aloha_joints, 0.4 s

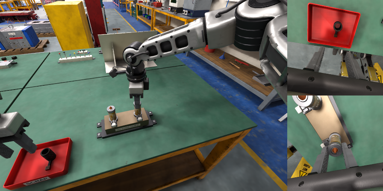R joints 109 18 -123 84 -67 67 158, 490 -84 928, 0 0 -100, 98 -21 0, 31. L joints 96 70 -96 125 -88 89 -126, 354 269 956, 0 0 -100, -2 -100 0, 48. Torso joints 405. Base. Camera 122 -20 1287, 74 -18 -65, -24 -97 0
[1.682, 1.215, -1.675, 2.179, -1.541, 1.546, -2.197, 0.43, 1.906, 0.310, -2.142, 1.470, -1.176, 1.166, 2.766, 0.28, 0.405, 0.000, 0.000, 0.000]

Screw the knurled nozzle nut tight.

[1.682, 1.215, -1.675, 2.178, -1.541, 1.546, -2.197, 0.43, 1.859, 0.333, -2.068, 1.467, -1.240, 1.216, 2.144, 0.42, 0.405, 0.000, 0.000, 0.000]
